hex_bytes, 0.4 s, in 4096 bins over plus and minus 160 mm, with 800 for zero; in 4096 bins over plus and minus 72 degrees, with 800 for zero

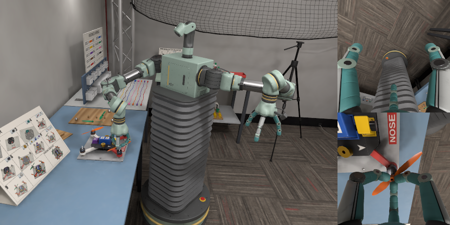R -217 729 1135, 1 100 0, 85 -1 -53, 8, tips 0 -17 133, 8 5 132, -8 5 132. L 452 507 982, 0 100 0, -53 0 -85, 142, tips 0 82 147, 71 -41 147, -71 -41 147. Base. Camera 810, 3 41 91, 100 -6 0

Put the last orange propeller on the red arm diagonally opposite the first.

800800800800800800FFF8008008008008008008008008007FF7FE7FF800800800000800800800800800800800800800800800800
